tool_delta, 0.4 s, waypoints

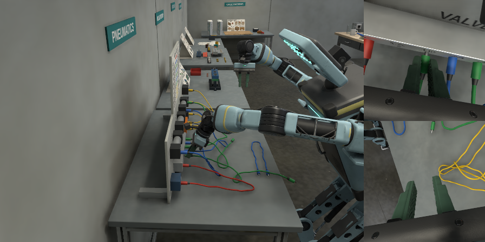R 333 480 1569, -4 97 -24, -100 -1 10, 26. L 19 693 1182, -49 87 4, 7 -1 100, 12. Base. Camera 761, -1 40 91, 100 2 0

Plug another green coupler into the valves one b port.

R500501500 L514498510500503500488 B500500500
